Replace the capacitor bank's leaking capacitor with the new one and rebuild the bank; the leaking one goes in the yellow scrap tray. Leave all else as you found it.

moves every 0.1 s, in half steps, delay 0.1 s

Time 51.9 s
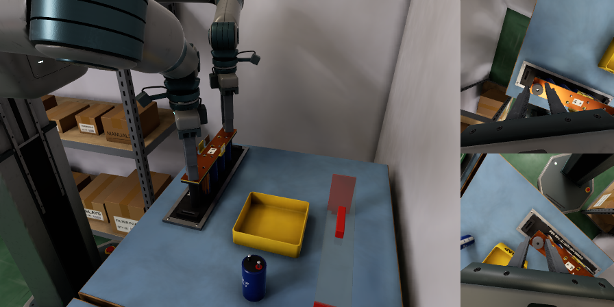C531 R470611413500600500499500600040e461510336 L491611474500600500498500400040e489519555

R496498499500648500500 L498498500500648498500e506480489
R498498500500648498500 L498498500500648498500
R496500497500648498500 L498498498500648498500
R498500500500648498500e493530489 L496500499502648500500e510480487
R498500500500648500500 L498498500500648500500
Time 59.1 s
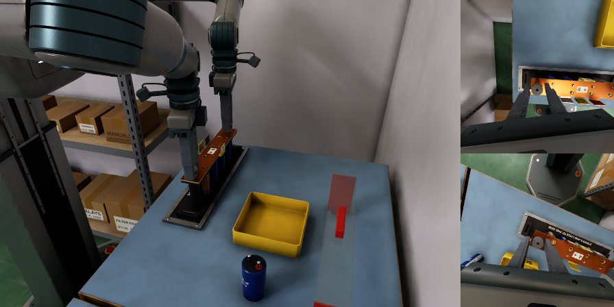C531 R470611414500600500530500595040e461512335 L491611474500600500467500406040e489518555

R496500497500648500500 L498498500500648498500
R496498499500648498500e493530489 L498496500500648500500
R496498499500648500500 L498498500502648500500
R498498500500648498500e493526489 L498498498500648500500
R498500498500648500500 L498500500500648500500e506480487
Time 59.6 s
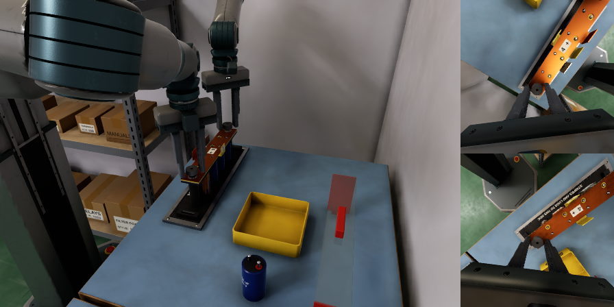C531 R470610414500600500598500521040e459518333 L491611474500600500402500482040e490513553

R498500500500648498500 L498498498500648500500
R498498500500648500500 L498496500500648498500
R498498500500648498500e493532493 L498496500500648498500e506478487
R498498500500648500500 L496498499500648500500
R498498500500648498500 L498498500500648500500
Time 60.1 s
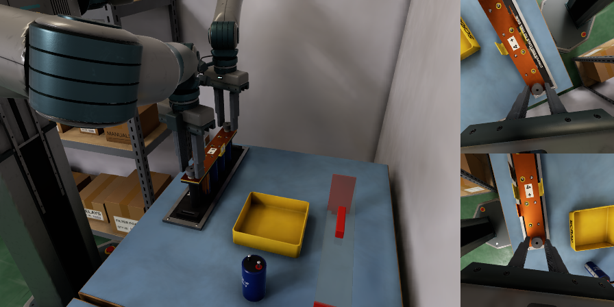C531 R470611413500600500566500425040e458524332 L491611474500600500436500577040e491509551

R498500500500648500500e493532495 L498498500500648500500e506480487
R498500500500648500500 L498498498500648500500
R498500500500648500500 L498498498500648500500
R496498499500648500500e492532497 L496498499500648500500e506480487
R496498497500644500500 L496498499500644500500
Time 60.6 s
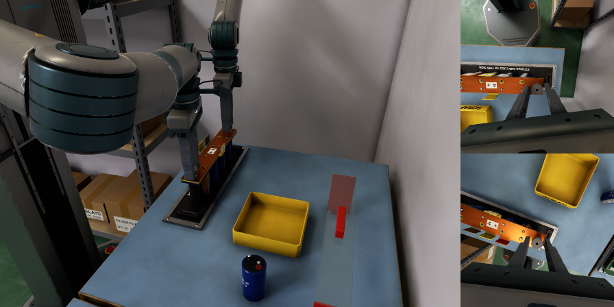C531 R470611414500600500467500406040e456532331 L491611474500600500536500593040e492505549

R498498498500630500500 L498498500500628500500
R498500498500604500500 L498498500500604500500
R498500500498570500460 L498498500500570500460
R498498500498538500500 L498498500500540500500
hold
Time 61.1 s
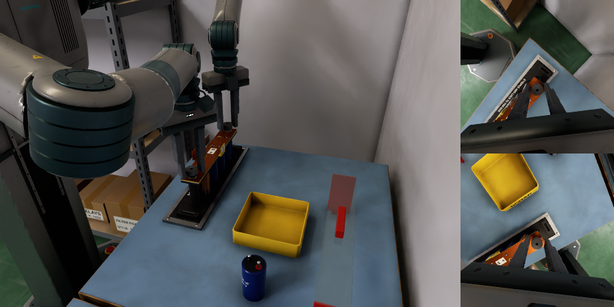C531 R470611413500600500410500456029e455537330 L491611474500600500591500541028e492502548

hold
R496498499500476500500e504488501 L498498500500474500500e502498498
R498498500500430500500 L498498500500428500500
R496498499500388500500 L498498500500386500500
R496498499500362500500e510466503 L498498500500364500500
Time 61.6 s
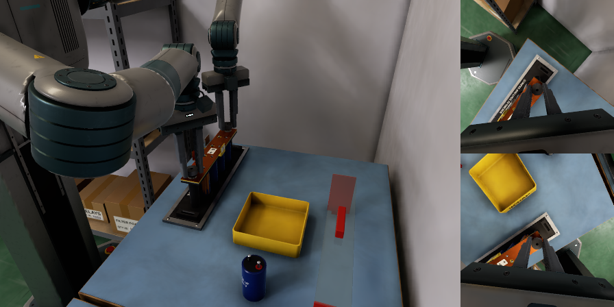C531 R470611413500600500419500441029e455534330 L491611474500600500582500557028e492503548

R496498499500354500500 L498498500500356500500
R496498499500352500500 L498498500500352500500e497520510
R494498499500352500500e509464505 L498498500500352500500
R494498497500350500500 L498498500500352500500
R494498497500350500500 L498498500500352500500
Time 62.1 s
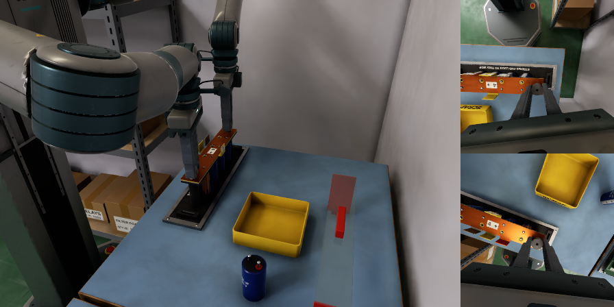C531 R470611414500600500509500400029e458527332 L491611474500600500494500600028e491506550

R495498495500350500500 L498498500500350498500
R495498495500350500500e506468503 L498498500500350498500
R495498495500350500500 L498498500500350500500e497520508
R497498494500352500500 L498498500500352500500
R497498494500352500500 L498498500500352500500
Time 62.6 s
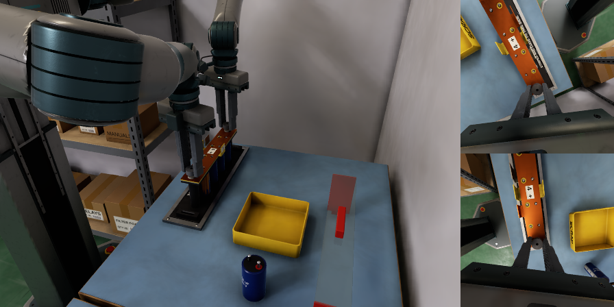C531 R470611414500600500587500450029e459522333 L491611474500600500415500552028e491511552

R497498494500352500500e505468507 L498498500500352500500
R499498492498350500500 L498498500500350500500
R499498492498350500500 L498498500500350500500e497516506
R501498492498350500500 L498498500500350500500
R501498494498352498500 L498498500500352500500
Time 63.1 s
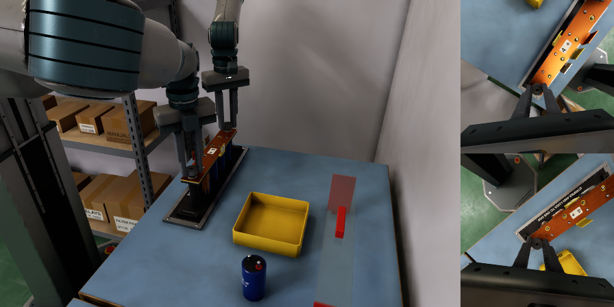C531 R470610414500600501580500560029e460515334 L491611474500600500418500442028e490515554

R501498494498352498500e506470513 L498498500500352500500
R503498494498352498500 L498498500500352500500e497518504
R503498494500350498500 L498498498500352500500
R503498496500350498500 L498498498500352500500
R503498496500350498500e504476513 L498498498500352500500
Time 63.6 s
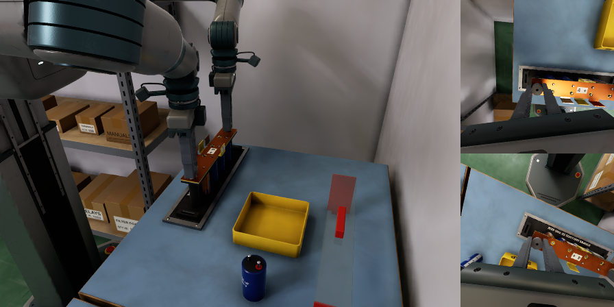C531 R469610414499600501486499599029e461509336 L491611474500600500510500401028e489520555

R502496498498352498500 L498496498500350500500
R502494498498352498500 L498494500500350500500e495520505
R500494500500376498500 L498494500500376500500
R500494500500420498500 L498494500500422500500
hold
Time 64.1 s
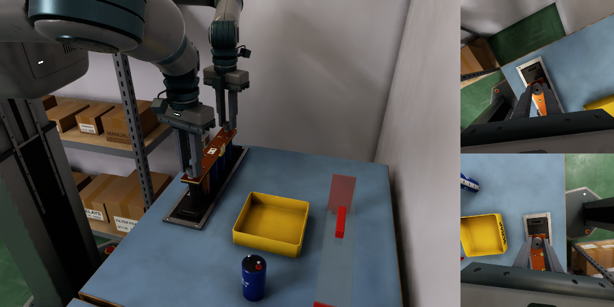C531 R470610413500600500410500543029e462504338 L491610474500600500589500455028e488524556

hold
hold
hold
R494482501500512500500 L492484501500512498500
R485470504500530500500 L483472504500528498500
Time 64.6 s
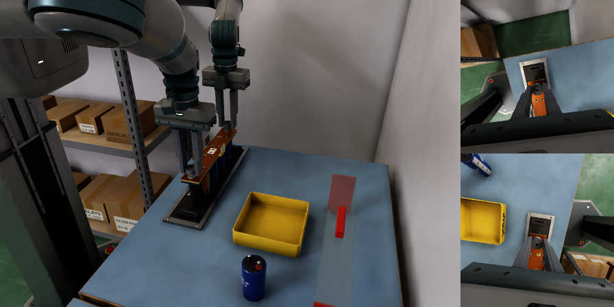C531 R470609413500600500406500535029e462503338 L491610474500600500592500462028e488524557

R468470510500562500500e498486498 L466472510500560500500e497474508
R451484516500590500500e503504505 L451482516500588500500
R443496518500610500500e505522505 L443494518500610500500
R441502520500618500500e507534507 L441500518500618500500
R441504518500622500500e507536507 L439502520502620502500
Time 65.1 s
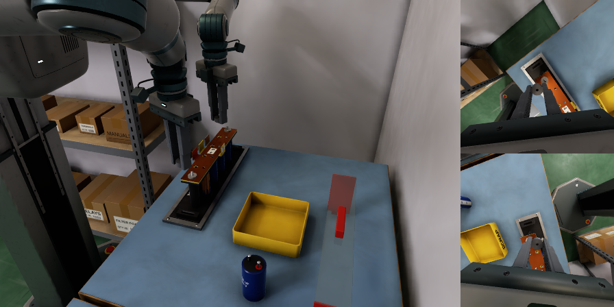C531 R461606417500600500443500582029e463504339 L483606477501600500555499416028e486519560

R441504520502624500500e507540511 L439504520502622502500
R439522518502622500500e509558511 L439524520502620502500
R441546518502616500500e506578515 L443548516500614500500
R454580514500588500500e504600513 L456582512500584500500
R473608508500556500500e498610514 L473608508500552500500
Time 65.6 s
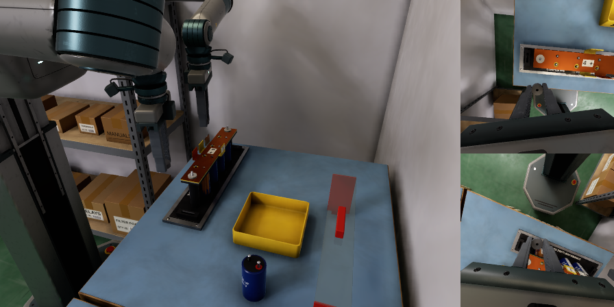C531 R451611420500600500516500599029e464513341 L472612481500600500482500402028e486520561

R485620504500528500500 L486618502
R494616499 L494612501
R496592499 L496588499
R496564497 L496564499
R496538497 L496538497
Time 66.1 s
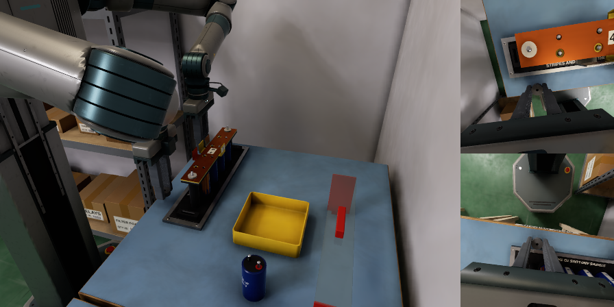C531 R449634421500600500533500594029e463536344 L470635482500600500467500405028e485535559

R498520498 L498520500
R498510500 L498508500
hold
L498500498500502500500
hold
hold
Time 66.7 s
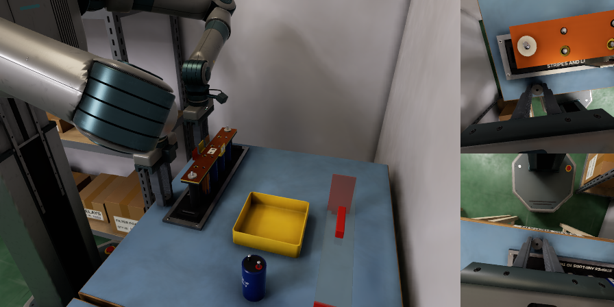C531 R449637421500600500533500594029e462538344 L470638482500600500467500406028e484537558

hold
R498500500500500500513 L498500500500500500514
hold
hold
L498498500
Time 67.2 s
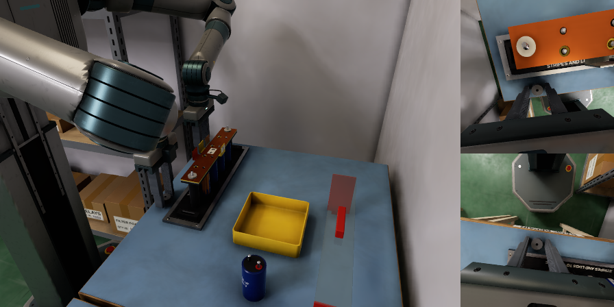C531 R449637421500600500533500594042e462538344 L470638482500600500467500406042e484537558

R498486498 L498486498
R498464498500502500500 L498462498e506474501
R498436498500516500500 L498434498500514498500e510452503
R500412500500546500500 L499410496500544498500e516426502
R502400502500576500524e499460478 L499398496500578500524
R502398502500602500500e497466479 L499398494500602500500
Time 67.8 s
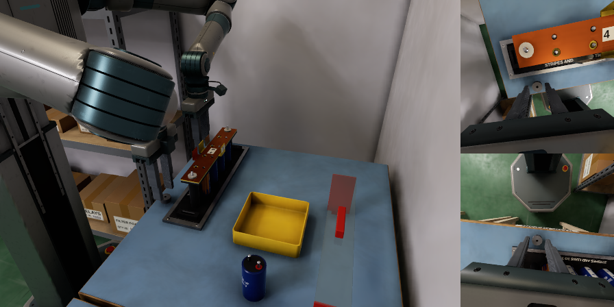C531 R449627421500600500546500589042e463532342 L470627481501600500454500411042e486527559

R504402503500616500500e496470481 L501402492502616500500
R506406501500622500500e496472483 L501406490502622500500
R520416499500622500500e496470485 L516414484502622500500
R549430493500620500500 L540428473502620500500
R581452487500612500500 L570450459500612500500
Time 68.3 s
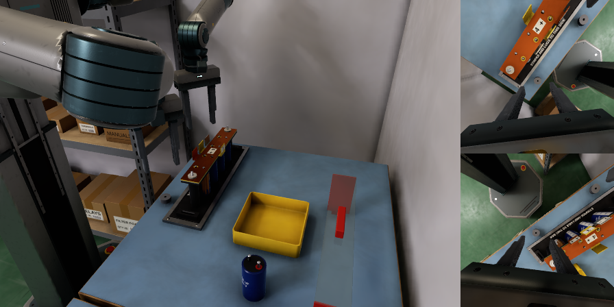C531 R451609422500600500594500535066e462526339 L471610480500600500406500465066e488511557

R608480480500598498500 L596478448500598500500
R604512478500574498500 L596512448500576500500
R577546482500548498500 L572546461500548500500
R544566490500524498500 L539568479500526498500
R517568496500510498500 L515568492
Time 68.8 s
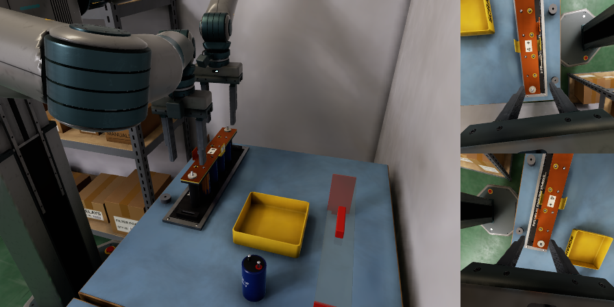C531 R469606418499600500596501471066e460526335 L488607471499600500404499529066e492504548

R502554498 L502554498
R498536500 L498534500
L498518500
R498508500 L498508498500500500500
R498502500500500500460 L498502500500500500460
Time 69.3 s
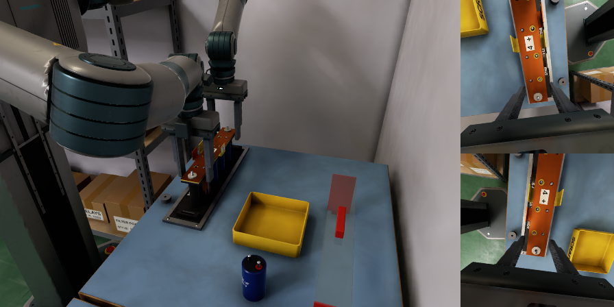C531 R471617418500600500594500466066e459534335 L490617470500600500406500533066e494511545

R498500500500500500460 L498500500500500500460
R498498500500500500460 L496498499500500500460
R498498500500500500490 L496498499500500500490
R498490500500500500490 L496490499500500500490
R498476500500500500490 L496476499500500500490
R498460500 L498460500
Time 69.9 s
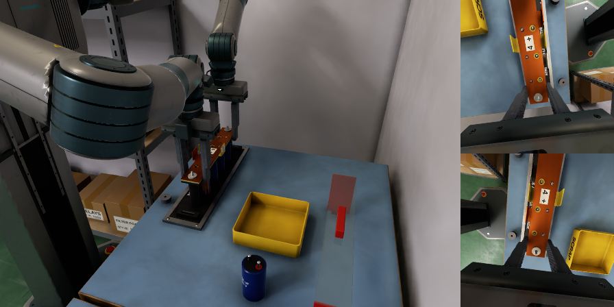C531 R471617418500600500594500467048e459533335 L490617470500600500406500533048e494511546

R496452499e506464497 L498452500e499466504
R496456499 L498456500
R498468500 L498468500
R498480498 L498480500
hold
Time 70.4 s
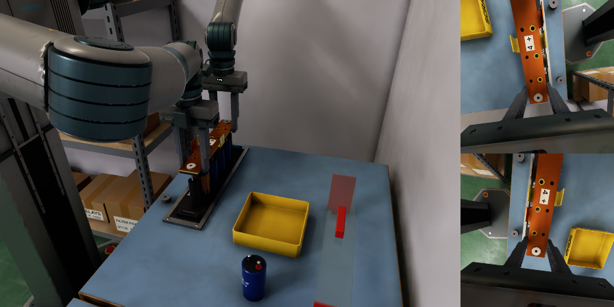C531 R471610418500600500594500467048e460528335 L490610470500600500406500533048e493506547

hold
L496496499
hold
hold
R488478502 L490476503
R475462507 L477460507
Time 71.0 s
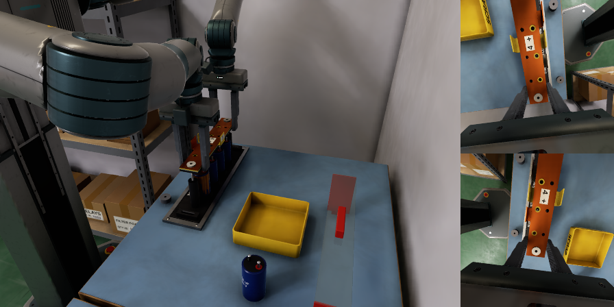C531 R471609418500600500594500467048e460527335 L489609470500600500406500533048e493505547

R447460517 L447460515
R420476525 L420476525
R401498531 L401498531
R401522531 L401522531e496524516
R420554523 L422554524
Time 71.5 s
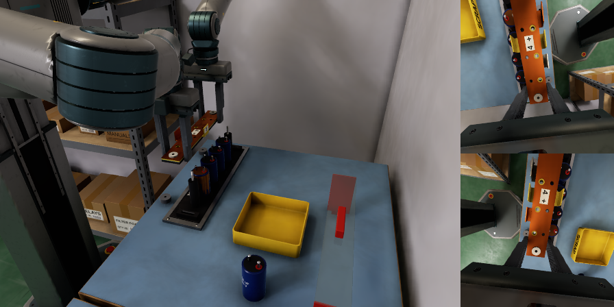C531 R459605422501600500594500467048e461526338 L477605474501600500406501533048e491504551

R446580515 L447580515
R471600508e490572515 L471600506
R486606502 L486606502
R494600501 L494598499
R496586499 L496584499
